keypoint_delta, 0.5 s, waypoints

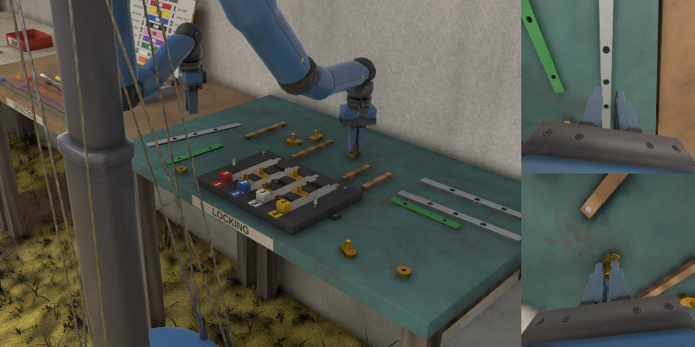R 272 737 1661, -1 100 0, -99 -1 -17, 11. L -209 679 1815, 0 100 0, -37 0 93, 21. Base. Camera 769, 0 44 90, 100 0 0

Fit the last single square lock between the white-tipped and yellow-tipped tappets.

R478445462491501493512501509 L500499500 B500500500
